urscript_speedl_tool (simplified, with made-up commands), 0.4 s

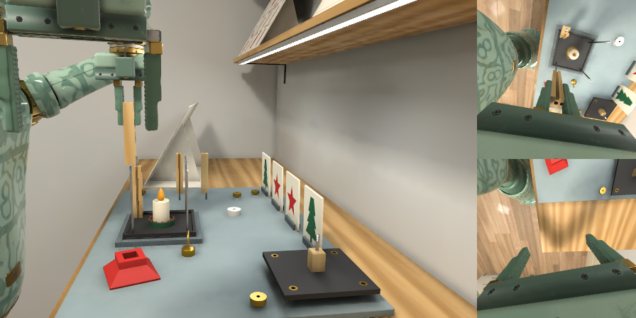R -145 30 359, -1 100 1, 94 1 33, 110. L -211 60 730, 0 100 0, 99 0 16, 19. Base. Camera 322, 0 18 98, 100 -2 0

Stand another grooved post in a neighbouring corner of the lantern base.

right: speedl(in_tool([0.000, 0.000, 0.000, 0.00, 0.00, 0.00]), a=5)
right: rq_move(0)
left: speedl(in_tool([0.001, -0.001, 0.022, 0.00, 0.00, 0.03]), a=5)
left: rq_move(255)
set_base([0.000, 0.000, 0.000])
